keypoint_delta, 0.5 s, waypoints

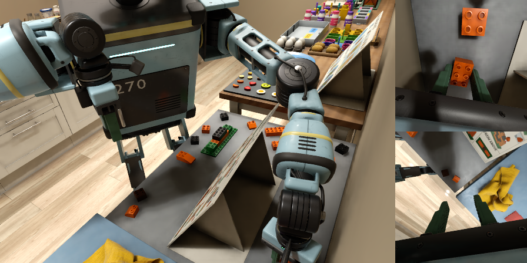R -217 331 492, 0 100 0, 50 0 -87, 48. L 155 634 323, -1 100 1, -74 -1 67, 35. Base. Camera 652, -4 58 81, 100 8 0

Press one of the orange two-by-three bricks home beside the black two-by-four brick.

R500500500 L499476500527501476475500524 B500500500
